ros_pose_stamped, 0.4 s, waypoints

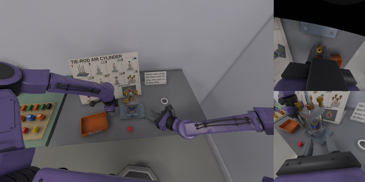R 431 -35 97, 51 73 -45, 83 -56 1, 44. L 455 194 34, -1 0 -100, -98 -19 1, 22. Base. Head 6 51. Camera 126 8 681, 62 6 -78, 10 -99 0
right_pose: {position: {x: 0.4313, y: -0.0353, z: 0.0975}, orientation: {x: -0.752, y: -0.400, z: -0.465, w: 0.241}}
right_gripper: {position: 0.0439}
left_pose: {position: {x: 0.4553, y: 0.1944, z: 0.0336}, orientation: {x: 0.773, y: -0.635, z: -0.003, w: 0.001}}
left_gripper: {position: 0.0216}
base: {forward: 0.0000, left: 0.0000, turn_left: 0.000}
head: {pan: 0.102, tilt: 0.899}

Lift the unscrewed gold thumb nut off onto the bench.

right_pose: {position: {x: 0.4309, y: -0.0353, z: 0.0974}, orientation: {x: -0.752, y: -0.400, z: -0.465, w: 0.242}}
left_pose: {position: {x: 0.4550, y: 0.1935, z: 0.0296}, orientation: {x: 0.772, y: -0.635, z: 0.000, w: -0.001}}
left_gripper: {position: 0.0000}
